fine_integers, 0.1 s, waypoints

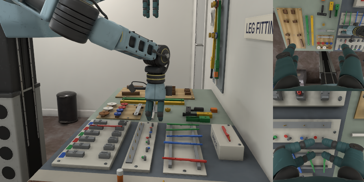R 467 -134 21, -1 0 -100, 0 100 0, 14, tips 19 -15 109, 19 15 109, -19 15 109, -19 -15 109. L 434 125 382, 0 0 -100, 0 -100 0, 112, tips 19 66 131, 19 -66 131, -19 -66 131, -19 66 131. Base. Camera 515 -957 316, -13 97 -23, 99 13 -1
46724,-13447,2056,-24,-31312,-23,1394,1856,-1525,10916,1857,1489,10950,-1857,1481,10944,-1857,-1497,10945,43410,12539,38176,-31396,-3,11,11170,1857,6611,13104,1857,-6609,13103,-1857,-6610,13103,-1857,6614,13101,0,0,0

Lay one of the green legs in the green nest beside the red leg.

55347,-11520,1456,-151,-31470,-87,1391,1857,-1436,10906,1857,1408,10932,-1857,1400,10928,-1857,-1448,10929,43380,12508,38197,-31405,-6,7,11170,1857,6611,13104,1857,-6609,13104,-1857,-6610,13103,-1857,6614,13101,8,3,-1
